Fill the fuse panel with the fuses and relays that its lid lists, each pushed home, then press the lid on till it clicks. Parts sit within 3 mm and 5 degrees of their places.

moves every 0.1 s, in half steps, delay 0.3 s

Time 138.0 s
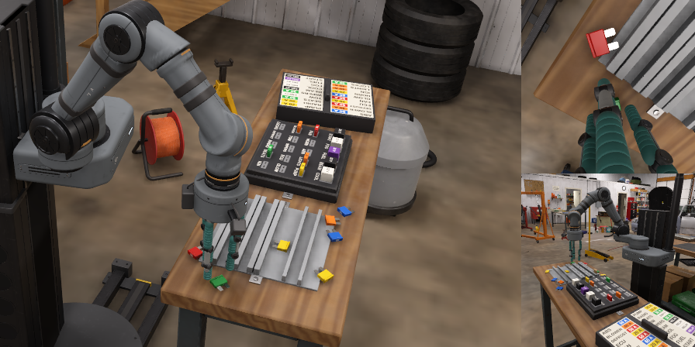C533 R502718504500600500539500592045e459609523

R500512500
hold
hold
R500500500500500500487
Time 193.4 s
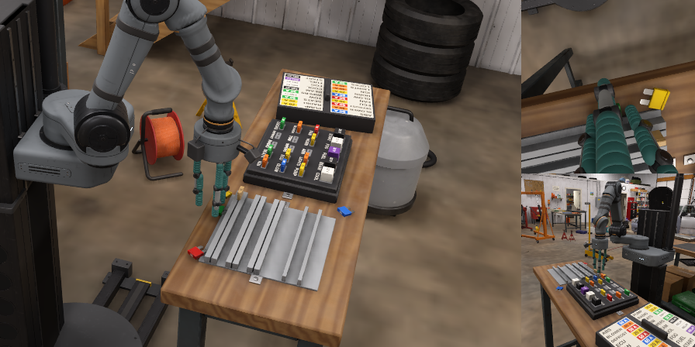C533 R497723560500600499471501596045e463601551

R500500500501500502487
hold
hold
hold
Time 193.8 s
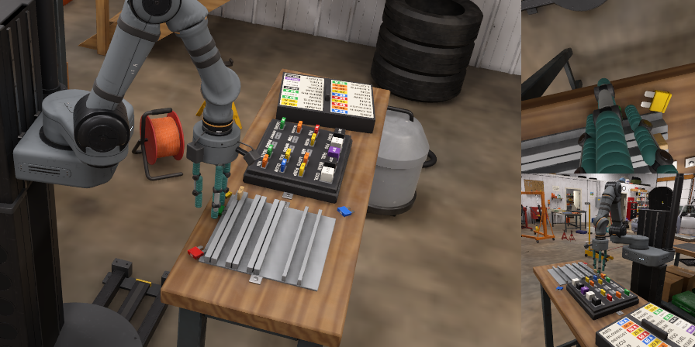C533 R497724560500600499471501596045e464602552

hold
hold
R500484500500500500497
R502466501498496501500
R511454507492480502500
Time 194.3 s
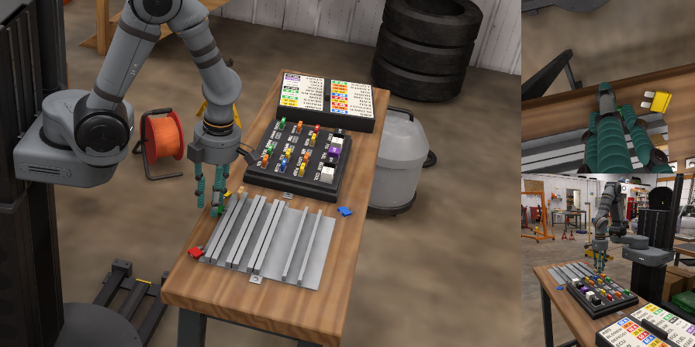C533 R497724560499600500471500596035e464602552

R522450516487460504500
R535456527482440510500
R541468533477426513500
R545478537476422518500
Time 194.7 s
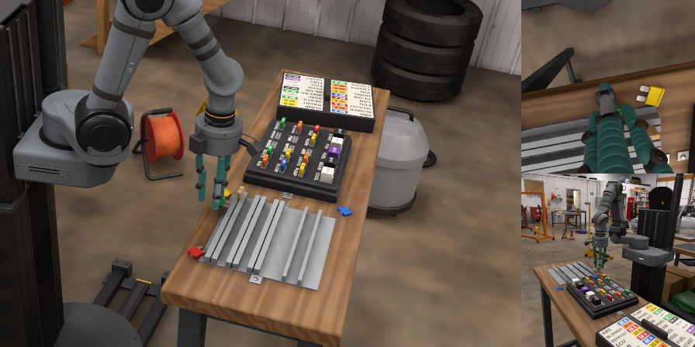C533 R497719560499600498468501595035e460600552

R546482536477422522500
R546488534478424525500
R544490535480424529500
R545492537480426531500
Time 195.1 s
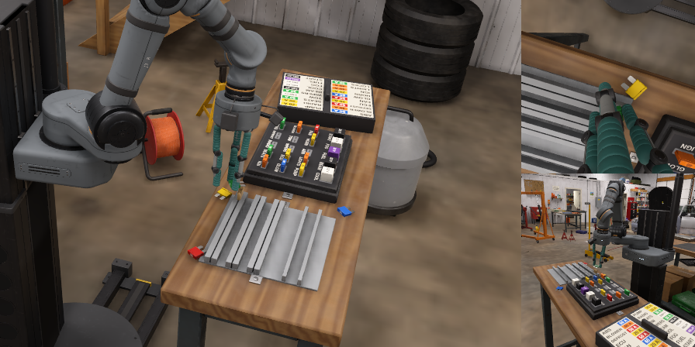C533 R506710567495598481423508563035e467601561

R544498535483428532500
R536510529485438532500
R528522523489452526500
R516528512494474514500e528530529
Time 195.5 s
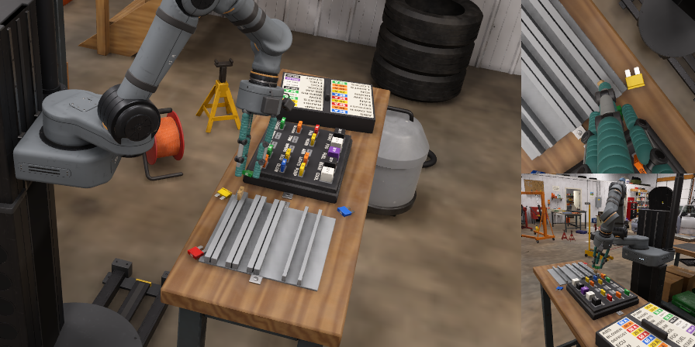C533 R516707574490592463401494511035e481606576

R505524503
R501514504
R501502510
R503492516
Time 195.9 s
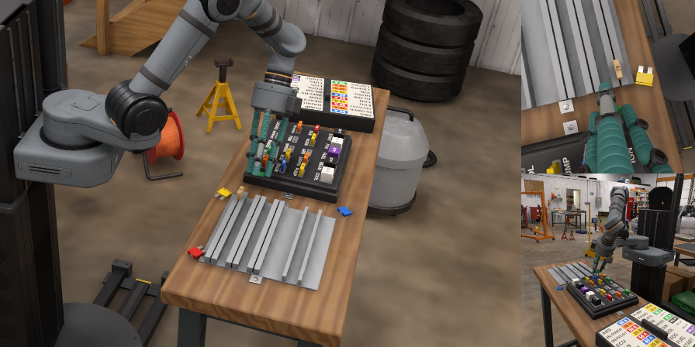C533 R522711579488586451406474478035e491613588

R503484516
R504482520
R506484525
R508488527
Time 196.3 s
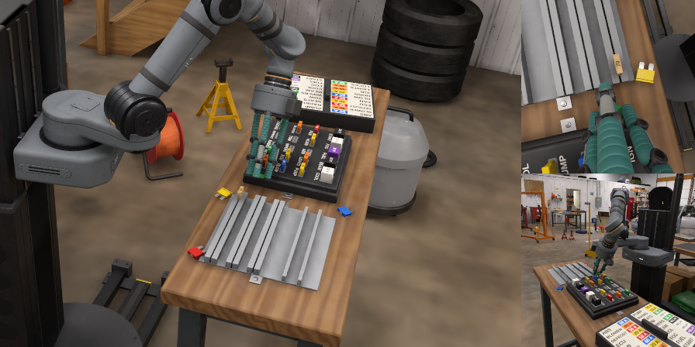C533 R523712581488586451406475478035e492614589

R508490525
R505478515502498499500
R505462511504492501490
R515456523511468503500
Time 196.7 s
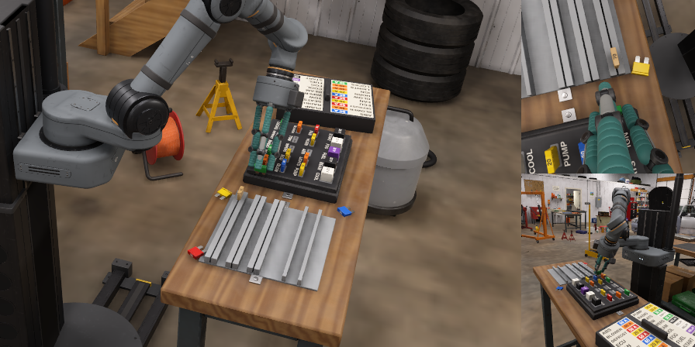C533 R524709585488586451406474478036e492614592

R526460538518442503500
R532476551518426503500
R535494554515422502500
R537504554510420499500
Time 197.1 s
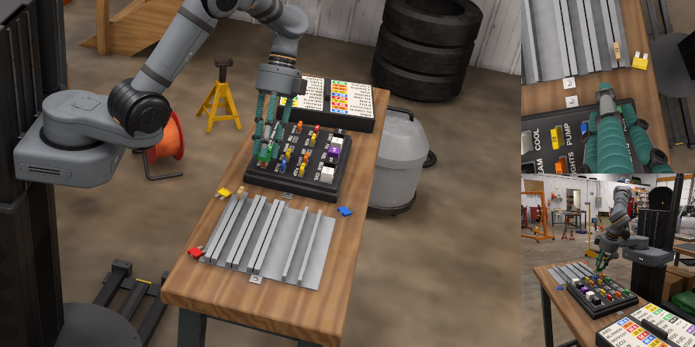C533 R526702589493589454409475467035e489611591

R537508554507420496500
R535510554503420491500
R535514554498420488500
R535516552494422487500
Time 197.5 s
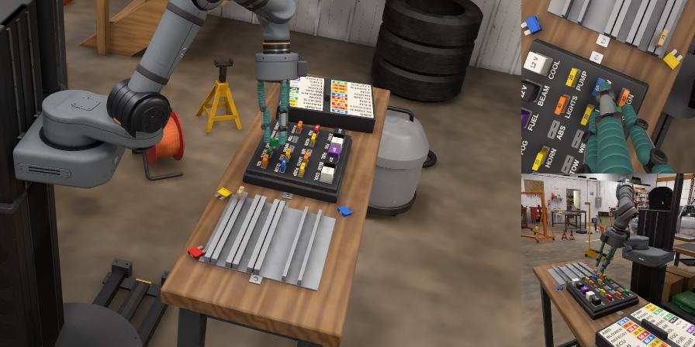C533 R533699600515593466443480420034e482607589

R532516549492428486500
R524516537492448488500
R513516521494470494500
R505510509497486497500
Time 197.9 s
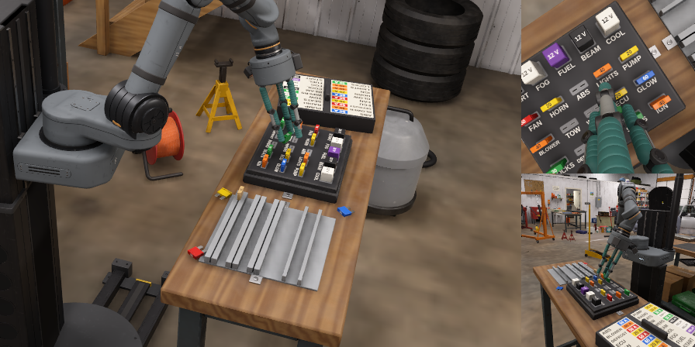C533 R541702612538591481497480402034e478606589

R502504501
hold
hold
R500500500
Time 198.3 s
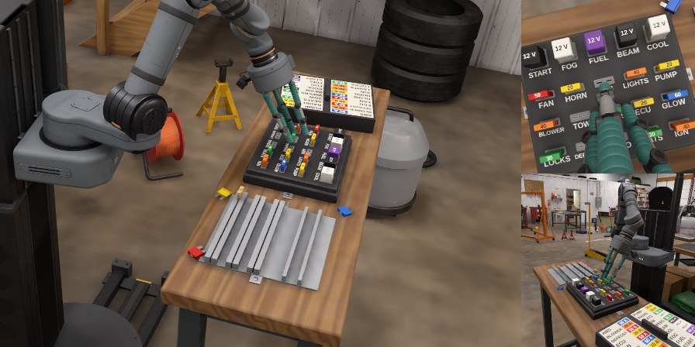C533 R545705618547587488523475406034e478607590

R500502500499502498500
R498504501499502496500
hold
R500504500499502498500
